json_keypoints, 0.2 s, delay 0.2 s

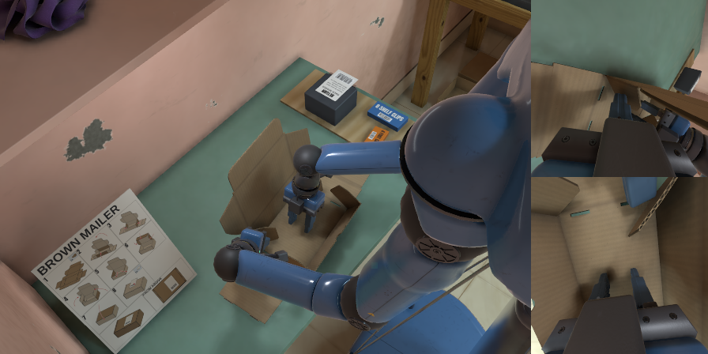R 452 24 18, -1 24 -97, 100 3 0, 40. L 490 135 48, 19 -64 -75, 20 -72 67, 0. Base. Camera 23 555 1195, 41 -41 -81, -80 -60 -10
{"right": {"points": [452.7, -4.2, 134.1, 422.2, 23.1, 17.5, 481.9, 25.0, 17.6]}, "left": {"points": [467.7, 211.9, 137.8, 492.3, 128.1, 54.9, 488.3, 142.5, 41.6]}, "base": [0.0, 0.0, 0.000]}

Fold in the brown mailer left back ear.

{"right": {"points": [452.0, -4.8, 120.7, 420.8, 23.4, 4.4, 480.7, 25.3, 4.2]}, "left": {"points": [486.4, 168.4, 119.8, 510.5, 83.9, 37.4, 506.5, 98.2, 24.0]}}
